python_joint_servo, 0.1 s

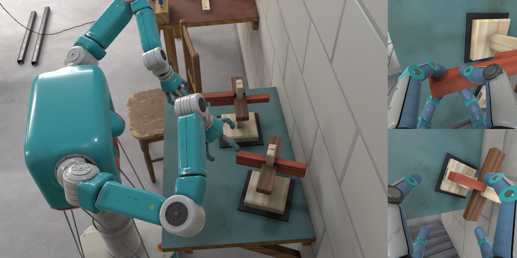R joints 81 57 -45 116 82 -100 124, 467 -182 309, 40 10 -91, 59 -78 18, 105, tips 0 -59 123, 59 0 124, 0 59 123, -59 0 123. L joints 110 62 -95 134 -98 67 132, 390 154 208, 35 -6 -93, 78 58 26, 30, tips 0 21 121, 21 0 122, 0 -23 122, -22 0 122. Torso joints 411. Base. Camera 304 -964 1252, 7 67 -74, 98 -19 -8
right.servo_j([1.419, 0.991, -0.777, 2.025, 1.427, -1.745, 2.160])
right.gripper.move(0.105)
right.move_thumb(0.000, -0.059, 0.123)
right.move_index(0.059, 0.000, 0.124)
right.move_middle(0.000, 0.059, 0.123)
right.move_ring(-0.059, 0.000, 0.123)
left.servo_j([1.927, 1.076, -1.665, 2.341, -1.705, 1.164, 2.310])
left.gripper.move(0.030)
left.move_thumb(0.000, 0.021, 0.121)
left.move_index(0.021, 0.000, 0.122)
left.move_middle(0.000, -0.023, 0.122)
left.move_ring(-0.022, 0.000, 0.122)
torso.move(0.411)
base.move(0.000, 0.000, 0.000)

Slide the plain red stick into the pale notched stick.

right.move_index(0.059, 0.000, 0.123)
left.servo_j([1.924, 1.072, -1.664, 2.323, -1.704, 1.163, 2.297])
left.gripper.move(0.016)
left.move_thumb(0.000, -0.006, 0.104)
left.move_index(-0.017, -0.002, 0.093)
left.move_middle(0.002, 0.016, 0.092)
left.move_ring(0.017, -0.002, 0.092)
